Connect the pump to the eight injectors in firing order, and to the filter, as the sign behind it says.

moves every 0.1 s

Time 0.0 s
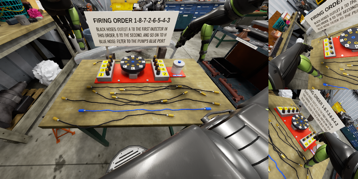C550 R554545335499600500458500591096t515488623i521606624m504606625r487607622l472604602e617545291 L450537337500600499542499409096t515512623i521394624m504394625r487393622l472396602e407514264 E475549

R499499499 L499499499
R499497499 L499497499
R499492498e500494500 L499492498e501493500
R500485498e500488500 L500485498e500485500
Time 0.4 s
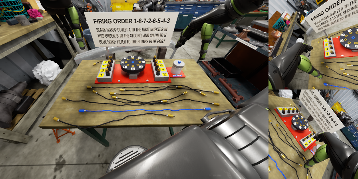C550 R554544335499600500458500591096t515488623i521606624m504606625r487607622l472604602e617546291 L450536337500600499542499409096t515512623i521394624m504394625r487393622l472396602e407515264 E475549

R500478499e500481500 L499479498e500479501
R499474499e500476500 L499474499e502477501
R499473499e500475500 L499473499e503477500
R499476498e500478500 L500476499e502478500
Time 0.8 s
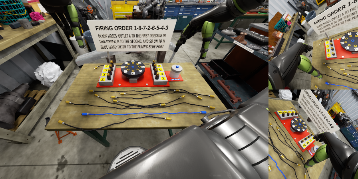C550 R554543335499600500458500591096t515488623i521606624m504606625r487607622l472604602e617545291 L450535337500600499542499409096t515512623i521394624m504394625r487393622l472396602e407515264 E475549

R500477498e500479500 L500477498e501478500
R500478499e500480500 L500478498e501479501
R499478499e500480500 L499479498e500479501
R499478498e500480500 L499479499e500479501
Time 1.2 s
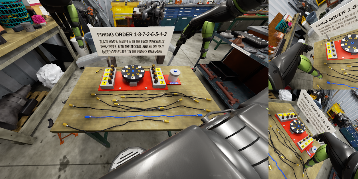C550 R554543335499600500458500591096t515488623i521606624m504606625r487607622l472604602e617545291 L450535337500600499542499409096t515512623i521394624m504394625r487393622l472396602e407515264 E475549

R499477498e500480500 L499478499e501478500
R499478498e500481500 L500478498e501479500
R500479498e500481500 L500478498e501480501
R500479498e500482500 L500479498e500480501
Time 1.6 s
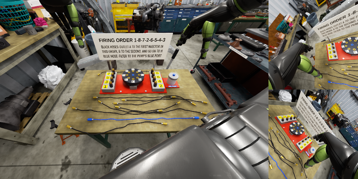C550 R554543335499600500458500591096t515488623i521606624m504606625r487607622l472604602e617545291 L450535337500600499542499409096t515512623i521394624m504394625r487393622l472396602e408515264 E475549

R499483499e500486501 L499484498e498481501
R499490499e500492501 L499491498e498488500
hold
hold
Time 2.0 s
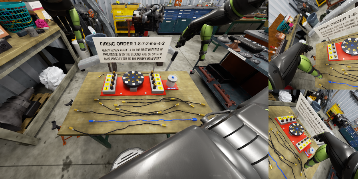C550 R554545335499600500458500591096t515488623i521606624m504606625r487607622l472604602e617546291 L450537337500600499542499409096t515512623i521394624m504394625r487393622l472396602e407514264 E475549

hold
hold
hold
hold
Li498500500m500512501r500507501l500501501
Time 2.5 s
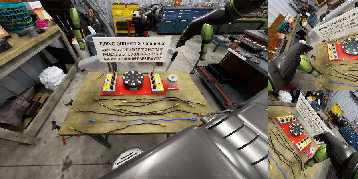C550 R554545335499600500458500591096t515488623i521606624m504606625r487607622l472604602e617545291 L450537337500600499542499409096t515512623i521394624m504394625r487393622l472396602e407514264 E475549

Li496500500m500543488r500533498l502518507
Li495500500m501559464r502562474l505549500
Lm502546454r502556453l507563474
Li498500500m502521464r503533451l505545455
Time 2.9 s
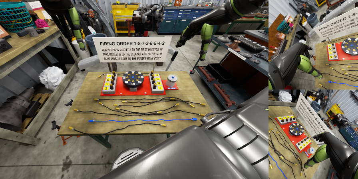C550 R554545335499600500458500591096t515488623i521606624m504606625r487607622l472604602e617545291 L450537337500600499542499409072t515512623i516396624m505454587r490458588l477455593e407514264 E475549

Lm501505484r502508471l503518458
Lm501502493
Lm500501495l501500496
Rm500499500 Lr500499496l501499497
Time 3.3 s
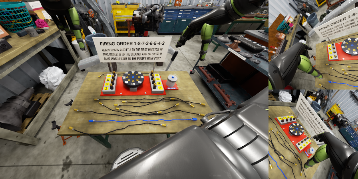C550 R554545335499600500458500591096t515488623i521606624m504606625r487607622l472604602e617545291 L450537337500600499542499409072t515512623i516395624m506457575r490461570l479462562e407514264 E475549

Ri498500500m500488501r500494501l500499500
Ri496500500m500457488r500467498l502482507 Lr500500498l500500498
Ri495500500m502442464r502438474l505451500 Lr500500499l500500499
Rm502455454r502444453l507437475
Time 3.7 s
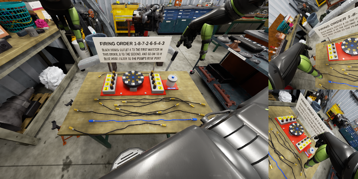C550 R554545335499600500458500591077t515488623i517605624m504554604r487557610l474570608e617545291 L450537337500600499542499409072t515512623i516395624m506457574r490460567l479461560e407514264 E475549

Ri498500500m502479464r503467451l505454453
Rr502492471l503482460
Rm500498493l500499479
Rm500499495l501500496
